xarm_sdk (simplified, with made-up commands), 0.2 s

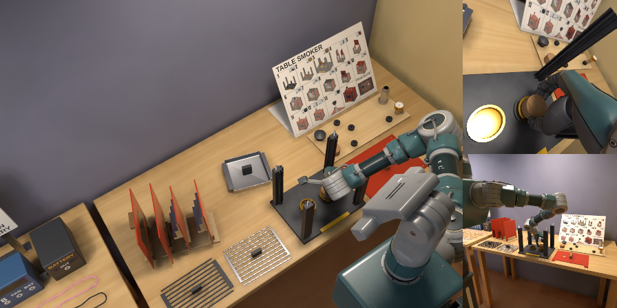R 488 -222 69, 1 1 -100, 72 -69 0, 38, tips 15 20 124, 24 74 126, 6 73 125, -10 43 56, -22 42 51. Base. Camera -118 416 1477, 53 -26 -81, -54 -84 -9
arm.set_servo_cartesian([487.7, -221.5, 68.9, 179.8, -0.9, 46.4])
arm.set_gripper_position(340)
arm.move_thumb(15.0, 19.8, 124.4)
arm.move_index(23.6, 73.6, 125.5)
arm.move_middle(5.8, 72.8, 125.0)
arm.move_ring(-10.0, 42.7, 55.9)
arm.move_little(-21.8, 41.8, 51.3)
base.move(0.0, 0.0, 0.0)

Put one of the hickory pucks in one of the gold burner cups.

arm.set_servo_cartesian([488.2, -223.8, 63.3, 179.8, -0.9, 46.4])
arm.set_gripper_position(207)
arm.move_thumb(16.2, 40.9, 119.4)
arm.move_index(22.2, 62.2, 123.4)
arm.move_middle(5.8, 61.9, 122.0)
arm.move_ring(-10.1, 43.0, 55.7)
arm.move_little(-21.4, 41.8, 51.3)
base.move(0.2, -0.2, 0.0)
